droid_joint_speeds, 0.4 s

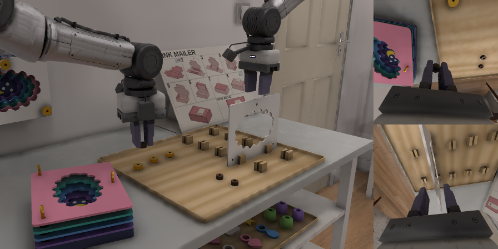R joints -53 46 -48 122 -21 -60 -6, -97 -228 202, 0 0 -100, 98 -21 0, 34. L joints 4 33 -99 108 -1 -75 66, 17 107 130, 0 0 -100, -53 -85 0, 16. Torso joints 689. Base. Camera -508 675 400, 55 -78 -29, -81 -58 0

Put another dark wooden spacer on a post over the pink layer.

[0.00, 0.00, 0.00, 0.00, 0.00, 0.00, 0.00, 0.64, 0.01, 0.45, -0.04, 0.10, -0.08, 0.34, 0.02, 1.00, -0.001, 0.000, 0.000, 0.000]
